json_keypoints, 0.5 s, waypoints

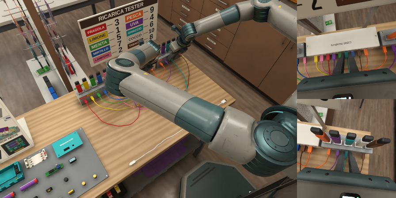R 771 -70 60, 39 0 -92, 2 -100 0, 16. L 765 166 58, 39 1 -92, 2 -100 0, 16. Base. Camera 83 579 876, 49 -34 -80, -56 -83 1
{"right": {"points": [724.3, -70.8, 170.6, 771.0, -52.3, 60.1, 771.6, -88.4, 60.2]}, "left": {"points": [718.4, 165.1, 168.7, 765.6, 148.3, 58.2, 764.8, 184.4, 58.3]}, "base": [0.0, 0.0, 0.000]}

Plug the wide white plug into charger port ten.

{"right": {"points": [658.0, -66.2, 220.5, 709.2, -58.5, 110.2, 697.4, -100.0, 110.2]}, "left": {"points": [647.7, 197.5, 220.7, 698.5, 193.5, 110.3, 686.5, 230.7, 110.3]}, "base": [0.1, 0.0, 0.000]}
